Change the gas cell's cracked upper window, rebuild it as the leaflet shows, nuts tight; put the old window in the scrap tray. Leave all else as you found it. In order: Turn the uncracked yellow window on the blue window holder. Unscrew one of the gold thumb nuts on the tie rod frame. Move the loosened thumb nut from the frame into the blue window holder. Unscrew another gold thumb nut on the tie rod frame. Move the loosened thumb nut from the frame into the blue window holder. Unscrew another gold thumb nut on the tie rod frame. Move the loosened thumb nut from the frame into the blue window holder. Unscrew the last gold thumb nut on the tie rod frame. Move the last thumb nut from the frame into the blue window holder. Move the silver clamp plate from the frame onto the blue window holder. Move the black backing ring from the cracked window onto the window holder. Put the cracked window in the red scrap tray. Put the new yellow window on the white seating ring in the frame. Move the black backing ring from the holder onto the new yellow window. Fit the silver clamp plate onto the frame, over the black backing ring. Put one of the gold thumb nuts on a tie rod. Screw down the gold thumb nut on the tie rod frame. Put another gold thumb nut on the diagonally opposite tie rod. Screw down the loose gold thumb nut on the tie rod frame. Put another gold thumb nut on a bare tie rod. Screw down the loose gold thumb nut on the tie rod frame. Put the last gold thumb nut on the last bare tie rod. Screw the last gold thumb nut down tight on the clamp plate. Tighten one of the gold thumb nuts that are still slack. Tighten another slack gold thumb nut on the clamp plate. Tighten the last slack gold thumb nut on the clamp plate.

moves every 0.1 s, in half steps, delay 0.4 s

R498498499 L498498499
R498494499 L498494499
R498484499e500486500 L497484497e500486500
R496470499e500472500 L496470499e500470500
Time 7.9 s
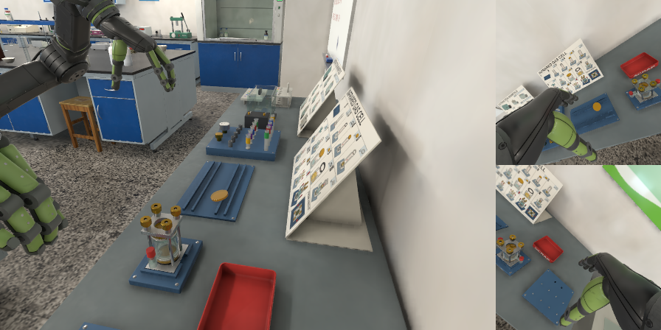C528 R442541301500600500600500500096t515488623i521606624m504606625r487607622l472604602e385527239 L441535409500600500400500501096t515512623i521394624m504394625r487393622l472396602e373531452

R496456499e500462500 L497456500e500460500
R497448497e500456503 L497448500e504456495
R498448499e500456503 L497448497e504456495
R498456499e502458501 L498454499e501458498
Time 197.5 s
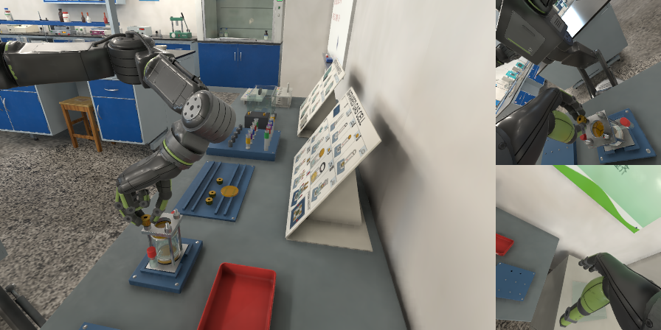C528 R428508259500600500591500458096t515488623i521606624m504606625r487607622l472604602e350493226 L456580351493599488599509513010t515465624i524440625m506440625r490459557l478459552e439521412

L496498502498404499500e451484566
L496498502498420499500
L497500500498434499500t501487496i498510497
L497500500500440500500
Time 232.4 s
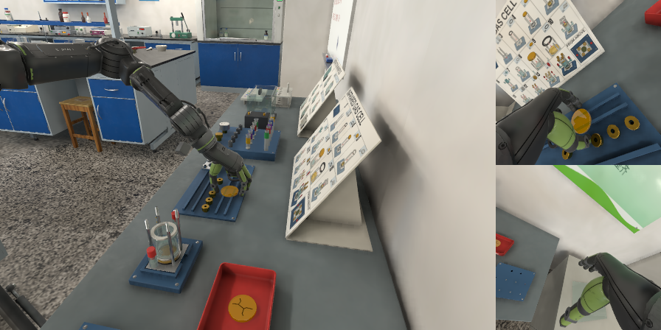C528 R428508259500600500591500458096t515488623i521606624m504606625r487607622l472604602e351494226 L488609417502600504400501509052t515486624i524419625m506419625r490460566l479460559e405528457

Lt500497500i500501500m500501500r500500499
Lt500492499i499502500m500502499r500500497l500500498
L497496497t501488498i499504499m500504498
Lr500500497l500500497
Lt501488498i500507499m500507499r500500497
Lr500500497l501499498
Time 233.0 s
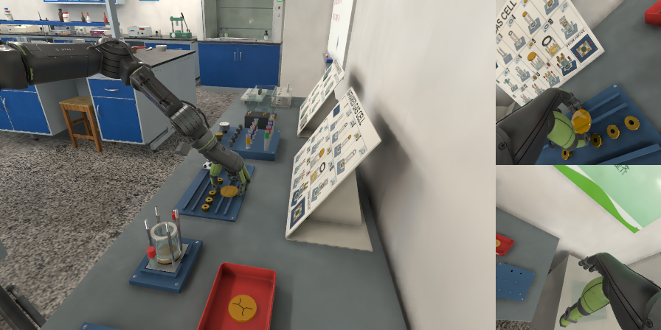C528 R428508259500600500591500458096t515488623i521606624m504606625r487607622l472604602e351494226 L488609417502600504400501509046t515484625i524424625m506424626r490460566l479461559e405528457

Lr500500497l501499498
L497494500r500500497l500499498
L497488500
L497476497i499506499r500499497l500500498
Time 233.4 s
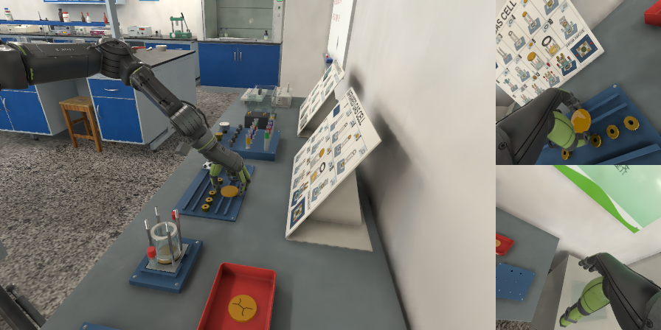C528 R428508259500600500591500458096t515488623i521606624m504606625r487607622l472604602e351494226 L488609417502600504400501509044t515482624i524424625m506424625r490460562l479460556e406528457

L495462496
L492444488l500499498
L485424474
L480408456501498498500r499499499
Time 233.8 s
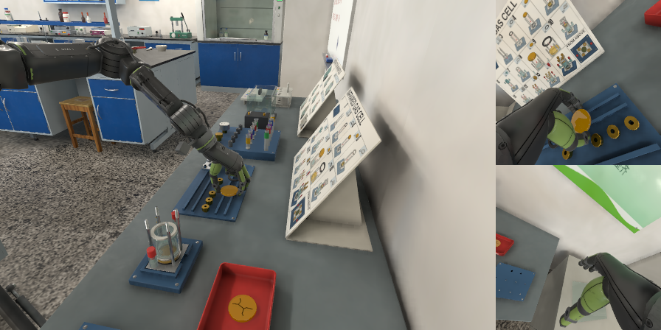C528 R428508259500600500591500458096t515488623i521606624m504606625r487607622l472604602e351494226 L488607417502600504400501509044t515483624i524425625m506424626r490460559l479459554e405528457

L472402444
L466406429
L462418419r500498499
Re502500501 L458434408e539486473
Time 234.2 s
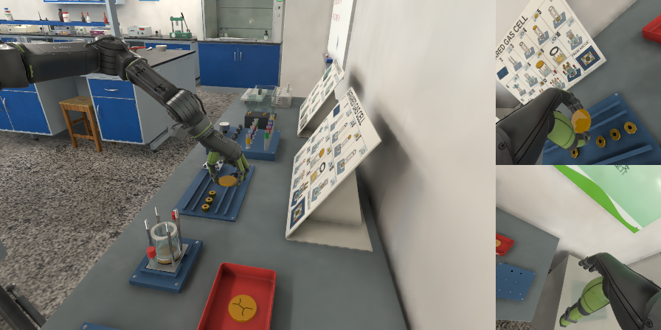C528 R428508259500600500591500458096t515488623i521606624m504606625r487607622l472604602e351494226 L486594413502600504400502508044t515483624i524425625m506424626r490459557l478458552e402526459

L453452398e551482462
L450468393e559484453
L448486392e565486440
L449498390e569484430
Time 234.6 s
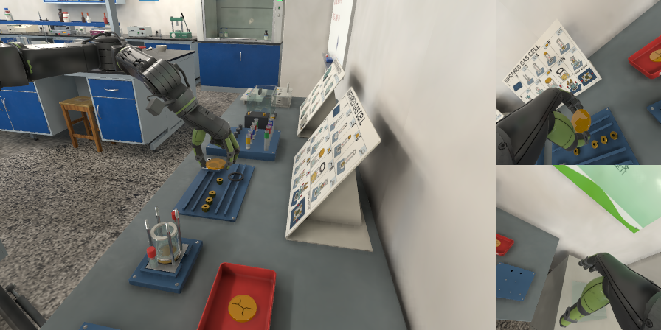C528 R428508259500600500591500458096t515488623i521606624m504606625r487607622l472604602e351494226 L479575397502600505400502508044t515483624i524425625m506424626r490457556l478458551e407524456

L451504394e567486423
L456514407e558492423
L465526430
L477530459499500502500
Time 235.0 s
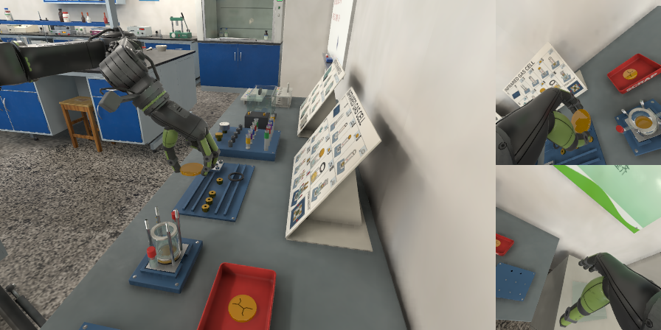C528 R428508259500600500591500458096t515488623i521606624m504606625r487607622l472604602e351494227 L469570374502600505400502508044t515483624i524425625m506424626r490457556l478458551e420521444

L489530485
L497522497
L499508502
hold
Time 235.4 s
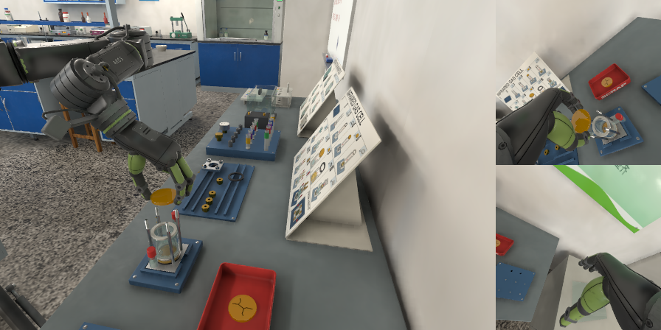C528 R428508259500600500591500458096t515488623i521606624m504606625r487607622l472604602e351494227 L462575355502600505400502508044t515483624i524425625m506424626r490457556l478458551e430521431

hold
hold
L499500502
L500504503
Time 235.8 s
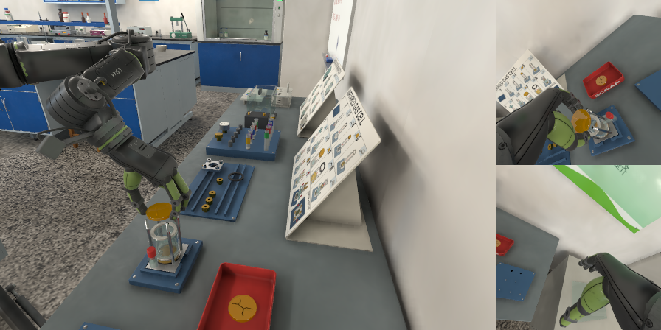C528 R428508259500600500591500458096t515488623i521606624m504606625r487607622l472604602e351494227 L461579355502600505400501507044t515483624i524425625m506424626r490457556l478458551e430522431

L499504502
L497504500
L497504500
L497504500
